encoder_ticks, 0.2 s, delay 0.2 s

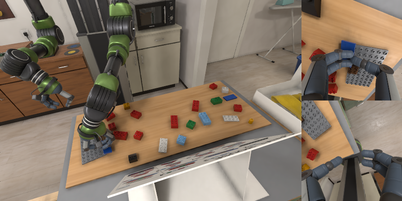R joints -1 -13 110 39 -88 104, 391 -145 122, 0 0 -100, -19 -98 0, 40, tips 0 -29 130, 12 28 131, -12 28 131. L joints -14 21 56 36 -59 111, 581 38 37, -2 3 -100, 35 -94 -4, 0, tips 0 6 127, 12 -5 129, -12 -5 129. Torso joints 822. Camera 941 230 547, -76 4 -64, 13 99 -9
2034,1898,3304,2493,1049,3228,40,0,-29,130,12,28,131,-12,28,131,1883,2289,2681,2461,1378,3311,0,0,6,127,12,-5,129,-12,-5,129,822

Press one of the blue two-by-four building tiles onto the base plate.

2034,1898,3305,2493,1049,3228,40,0,-29,130,12,28,131,-12,28,131,1913,2385,2501,2381,1438,3367,1,0,3,126,12,-3,128,-12,-2,128,822
